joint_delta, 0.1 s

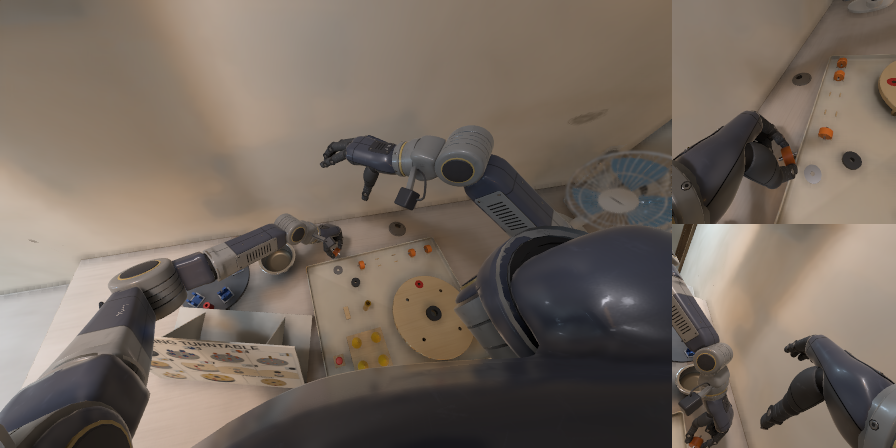R joints 79 63 -75 129 73 -56 3, 432 -150 421, 32 27 -91, 70 58 42, 96, tips 15 -12 123, 21 106 124, 4 106 125, -13 107 122, -28 104 102. L joints 8 53 -96 64 71 -35 11, 427 -127 87, -30 -15 -94, -63 77 8, 16, tips 15 -24 125, 16 -64 126, 7 -45 63, -10 -42 56, -22 -42 51. Torso joints 689. Base. Head -17 57. Camera 100 -23 786, 52 -16 -84, -30 -95 0

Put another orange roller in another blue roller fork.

R500500500500501500500500t500500500r500500500 L586507508503638408231485t502488498i502512497m500500500r500500500l500500500
